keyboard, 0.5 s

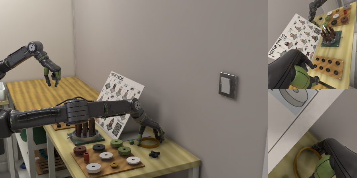R 77 608 1411, 2 100 0, 86 -2 51, 96, tips 15 -14 122, 21 99 126, 4 96 125, -12 93 122, -28 95 107. L -438 399 1688, 0 100 0, -95 0 32, 12, tips 15 -28 124, 15 -66 126, 7 -43 74, -10 -40 66, -21 -39 60. Base. Camera 614, 0 24 97, 100 0 0

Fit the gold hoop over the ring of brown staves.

R> r12 x15 L> x1
